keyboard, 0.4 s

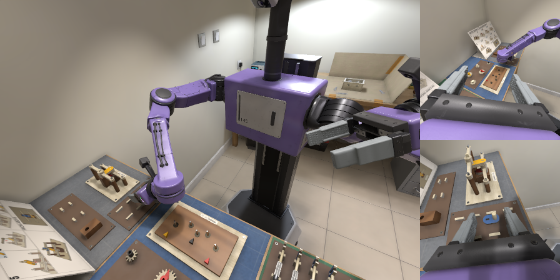R -278 504 440, -68 57 45, 55 -1 84, 62. L 191 211 266, -95 32 0, 10 29 95, 94. Base. Camera 537, -4 57 82, 100 7 0

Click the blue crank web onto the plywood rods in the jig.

R> a3 f6 w2
